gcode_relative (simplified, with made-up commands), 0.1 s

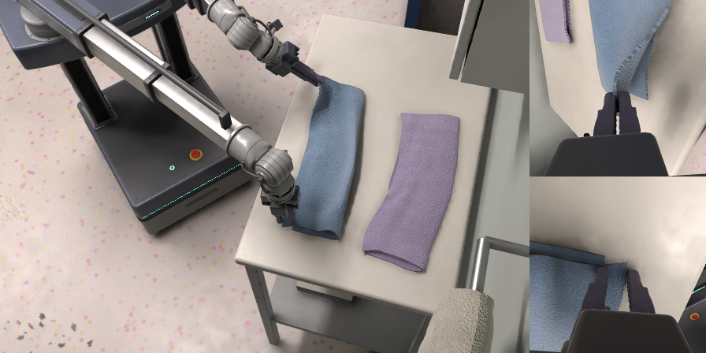R 849 74 816, 3 3 -100, -66 -75 -4, 20. L 592 330 885, 42 57 -71, -38 -60 -71, 3. Camera 1419 -190 2105, -47 19 -86, 51 86 -9

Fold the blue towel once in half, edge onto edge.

T1 G91 G1 X0.2 Y0.8 Z0.3 A-1.3 B1.1 C-0.1 S11.5
T2 G91 G1 X0.0 Y0.0 Z0.0 A0.0 B0.0 C0.0 S0.0
